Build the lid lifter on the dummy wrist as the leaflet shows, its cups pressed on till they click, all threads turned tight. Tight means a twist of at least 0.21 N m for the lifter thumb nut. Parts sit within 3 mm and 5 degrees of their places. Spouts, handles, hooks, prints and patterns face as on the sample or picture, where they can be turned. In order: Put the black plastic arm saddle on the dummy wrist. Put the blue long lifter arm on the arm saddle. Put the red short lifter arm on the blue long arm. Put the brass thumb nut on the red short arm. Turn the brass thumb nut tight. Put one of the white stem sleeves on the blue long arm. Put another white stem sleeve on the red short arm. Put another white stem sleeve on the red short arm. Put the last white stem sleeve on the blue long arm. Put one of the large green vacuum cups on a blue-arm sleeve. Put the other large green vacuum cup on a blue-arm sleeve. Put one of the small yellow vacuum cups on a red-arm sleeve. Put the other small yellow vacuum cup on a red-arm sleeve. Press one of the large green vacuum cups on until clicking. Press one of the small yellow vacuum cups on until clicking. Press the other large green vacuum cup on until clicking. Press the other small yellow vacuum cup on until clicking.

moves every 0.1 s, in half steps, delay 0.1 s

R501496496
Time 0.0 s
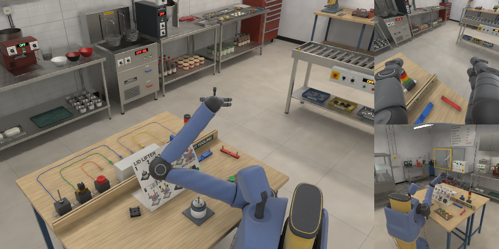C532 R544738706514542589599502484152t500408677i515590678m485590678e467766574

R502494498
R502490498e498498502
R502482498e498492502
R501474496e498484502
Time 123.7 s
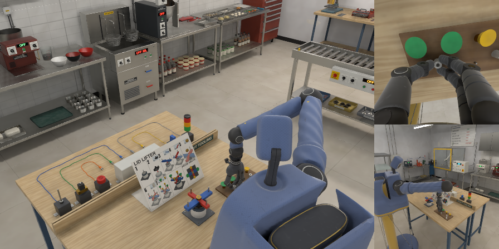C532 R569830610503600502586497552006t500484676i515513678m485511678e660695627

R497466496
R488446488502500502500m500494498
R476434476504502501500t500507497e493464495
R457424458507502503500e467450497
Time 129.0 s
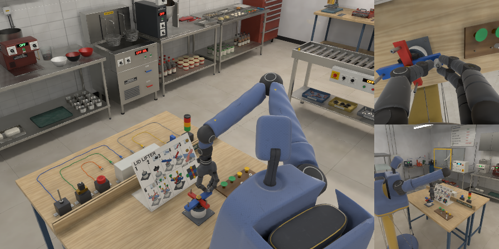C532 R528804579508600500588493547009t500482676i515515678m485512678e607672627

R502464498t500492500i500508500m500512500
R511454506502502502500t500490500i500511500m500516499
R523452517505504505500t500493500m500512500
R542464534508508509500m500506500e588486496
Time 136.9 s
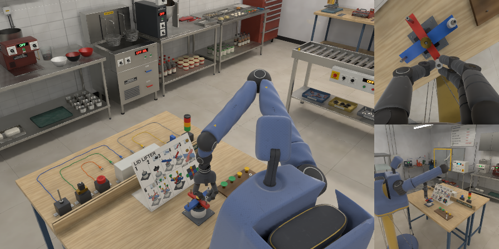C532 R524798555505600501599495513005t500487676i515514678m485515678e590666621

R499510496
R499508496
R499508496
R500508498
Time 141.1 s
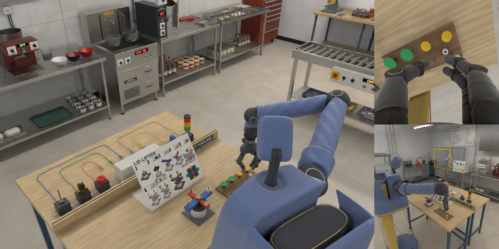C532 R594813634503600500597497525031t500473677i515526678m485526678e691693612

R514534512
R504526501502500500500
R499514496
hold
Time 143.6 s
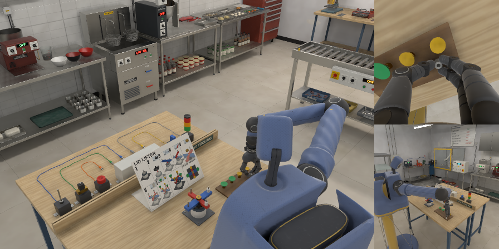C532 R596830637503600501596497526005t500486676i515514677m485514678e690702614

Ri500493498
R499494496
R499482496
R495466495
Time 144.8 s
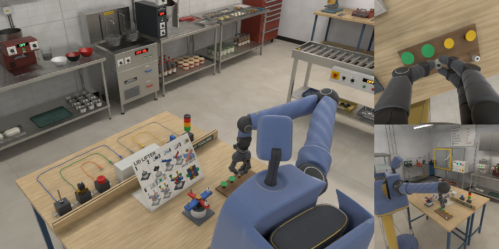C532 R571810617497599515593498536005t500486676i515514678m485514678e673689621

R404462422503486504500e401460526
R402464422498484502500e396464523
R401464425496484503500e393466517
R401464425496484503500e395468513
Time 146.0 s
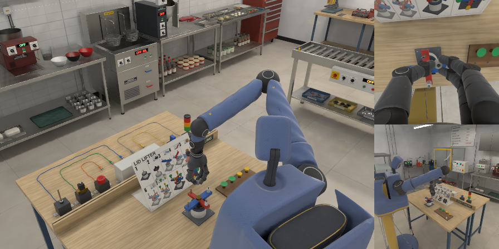C532 R510793579503600503580496559005t500486676i515513678m485514678e597667623

R466508477
R477512485500498500500
R491508493
hold
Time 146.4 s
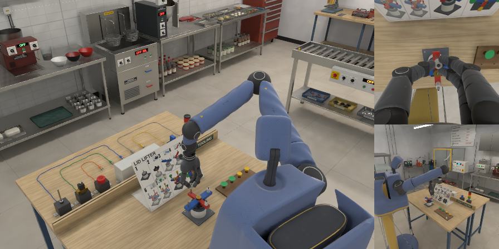C532 R505795576503600502579496561005t500486676i515513678m485514678e590669623

R500498498500500502500
hold
R499498496
hold
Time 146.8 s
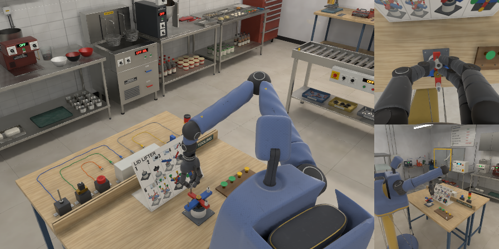C532 R505795576502600502579497561005t500486676i515513678m485514678e590669623

hold
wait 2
R499500496502500498500e491494495
R495504497505500493500t500508497i500493497m500493497e471480484
R493506495505500493500e464474479
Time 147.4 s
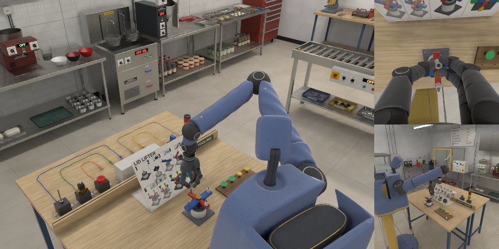C532 R505796576505600503579494561005t500486676i515513678m485514678e587667621

R495504495503500495500e475476482
R499506496502500498500e484486488
R502508498e493500497
R500508498e496506501
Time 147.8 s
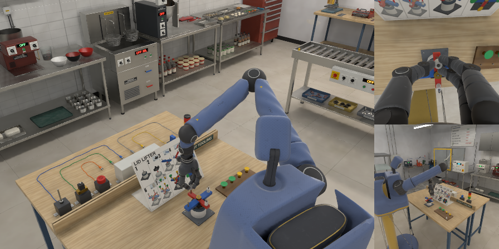C532 R504798575507600505579491561005t500486676i515513677m485513677e583663618

R498508498e499512504
R497508496e497512505
R499508496e499512504
R499506496e499512504
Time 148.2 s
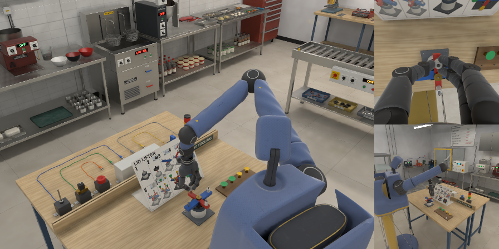C532 R504800576507600505579492561005t500486676i515513677m485513677e582665619

R499508496
R500508498
R500510498
R499510496
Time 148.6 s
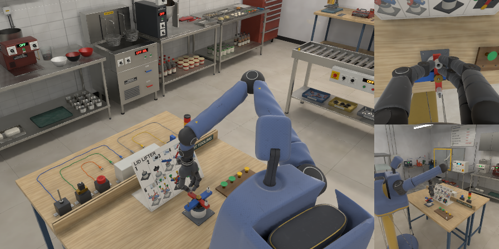C532 R504802576507600505579492561005t500486676i515513677m485514677e582667619

R499508496
R499508496502500500500
R499508496
R499508496
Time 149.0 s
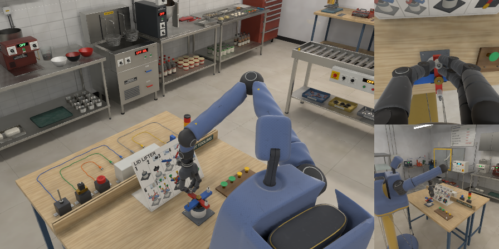C532 R504805575507600505579491561005t500486676i515513677m485514677e580668620

R500508498
R500506498
hold
hold
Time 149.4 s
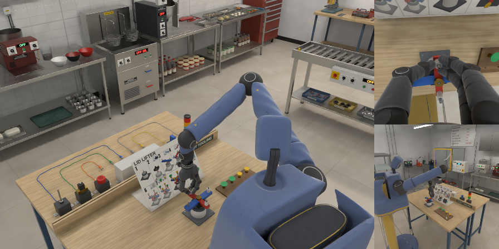C532 R504806576507600505579491561004t500486676i515513677m485514677e580669620

Rt500504499i500497499m500496499
R499496496t500501500i500499500m500499500
Rt500498500i500502500m500502500
R500492498t500497500i500503500m500503500
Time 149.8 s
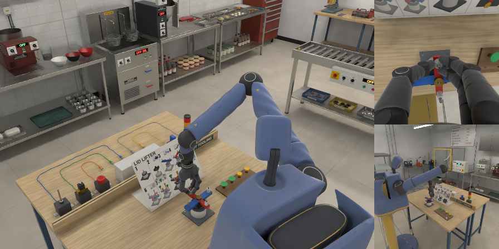C532 R504806575507600505579491560007t500485676i515514678m485515678e580669620

R500480498t500496500i500504500m500504500
R502464498500502500500t500491500i500508500m500508500
R512450502500508502500t500490500i500510500m500510500
R528444512501514504500t500491500
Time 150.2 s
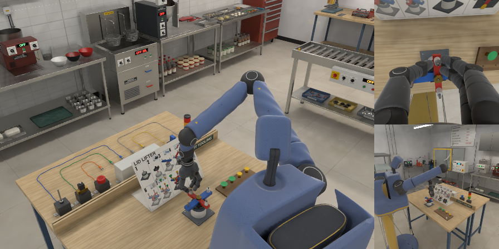C532 R505799576507600505581492558022t500477676i515521678m485522678e584665619

R550450524503522506500e584474509
R572464533503528508500e605482512
R592480542506534509500
R601492549506540511500
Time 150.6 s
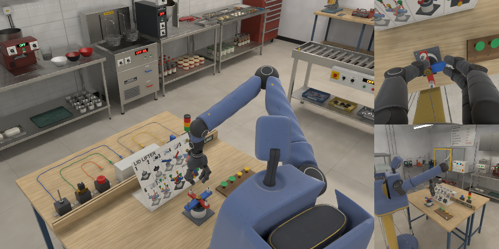C532 R520792583502600507591496541032t500472676i515526678m485526678e606661622

R603502550506544511500e644524515
R601508549506548509500e639526510
R599512547503550508500e632532503
R597516547501550506500e627538498
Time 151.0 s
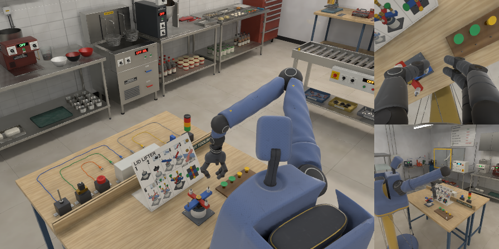C532 R541793594497599510600503508032t500472676i515526678m485526678e636666624

R596520545499550504500e622544493
R597522547498554502500e622546489
R594522546498552502500e617548483
R597524547500552502500e618548477
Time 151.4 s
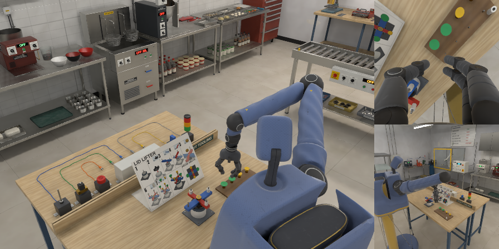C532 R562798604497599510595505470032t500472676i515526678m485526678e662675621

R593522548500552502500e615552473
R593524550498552500500e613558470
R592526556494550501500e605556463
R591526560492548499500e595550460
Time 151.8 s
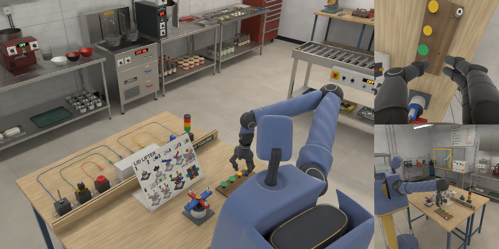C532 R582804616499600507577506437032t500472676i515526678m485526678e685686614

R587526563491546497500e581550465
R583528562489542498500e568546467
R576532559491534497500e556540471
R565532552493526497500e545534477
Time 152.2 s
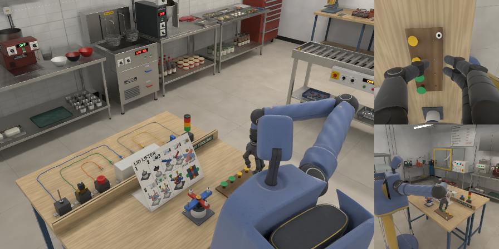C532 R600811629501600499555499416032t500472676i515526678m485526678e700695607

R551530538496520499500
R537530529498516498500
R523526515500510498500
R511522506
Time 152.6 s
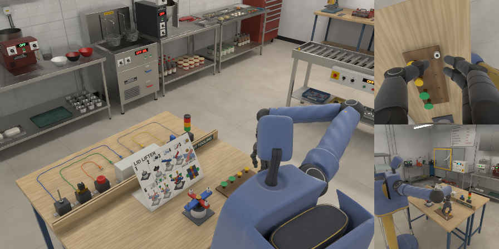C532 R609818636501600496544496410032t500472676i515526678m485526678e705700604

R502510500
R500502498502500500500
hold
hold
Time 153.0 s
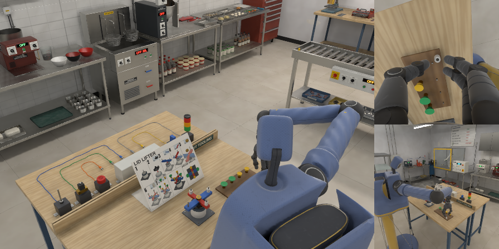C532 R610820636502600497544496410032t500472676i515526678m485526678e705701604

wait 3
R498496498
hold
hold
R500496498
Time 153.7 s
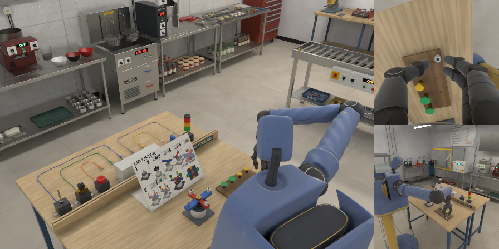C532 R609820637502600497544496410032t500472676i515526678m485526678e705701605

hold
R499498496t500504500i500496500m500496500
R499506494t500505500
R501516494i500496500m500495500
R501528494500502500500t500505500i500496500m500495500
R499534494t500505500i500496500m500495500
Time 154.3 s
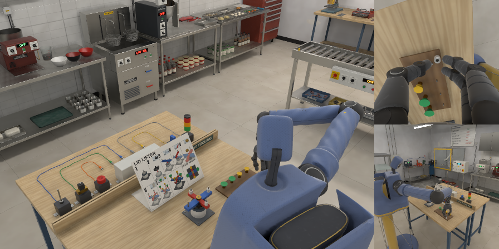C532 R610825636502600497543496410020t500478676i515521678m485521678e704702605

R499530496i500496500m500495500e495508505
R499522496t500505500i500496500m500495500e498504502
R500512498t500505500i500496500m500495500e504510499
R499506496i500496500m500495500e504516499
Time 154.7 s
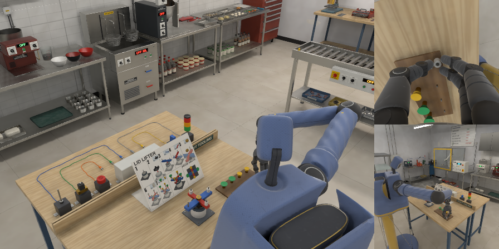C532 R610829636502600497543496410011t500483676i515517678m485516678e703704606

Rt500505500i500496500m500495500
Rt500499500i500496500m500499500
Rt500503499i500499499m500498499
R500498498t500506497i500496498m500496498
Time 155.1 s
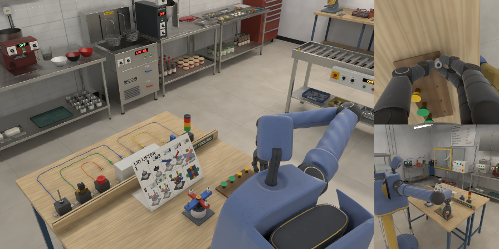C532 R609830636502600497543496410008t500484677i515515678m485514678e703705606

Rt500511495i500495497m500493497
Ri500494498
Rt500509497i500494498
Rt500508497
